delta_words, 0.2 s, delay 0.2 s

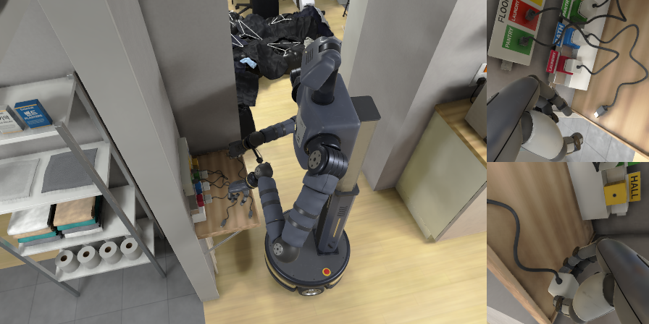R -119 1331 1136, -9 83 54, -95 9 -30, 27, tips 15 26 124, 24 67 125, 6 68 125, -10 41 57, -21 41 52. L -102 1220 770, -15 93 -34, 92 0 -40, 15, tips 15 -26 124, 15 -68 125, 7 -44 74, -10 -40 66, -22 -39 60. Base. Camera 1385, -5 78 63, 100 6 0

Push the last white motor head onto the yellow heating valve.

R left 3 up 6 near 2 ccw 2 close 16t503528490i498485496m500487495r500502498l500501499 L right 0 open 1t500500500i500500500m500500500r500499499l500500500
